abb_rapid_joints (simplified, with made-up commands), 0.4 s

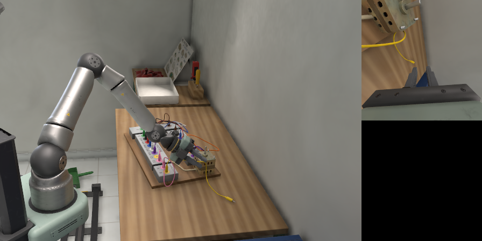R joints -25 45 -50 122 39 -19 -81, 549 -284 1006, 45 -73 -51, 33 -40 86, 23. Torso joints 578. Base. Camera -536 -977 1805, 72 54 -43, 62 -79 5
MoveAbsJ [-24.5,45.2,-50.3,121.9,38.8,-19.1,-80.5], v10, fine, tool0;
g_MoveTo 23.3;
Set_torso [578.5];
Set_base [0.0,0.0,0.0];

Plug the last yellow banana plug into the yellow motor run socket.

MoveAbsJ [-23.5,64.0,-61.4,104.0,28.2,11.1,-97.9], v200, fine, tool0;
g_MoveTo 26.3;
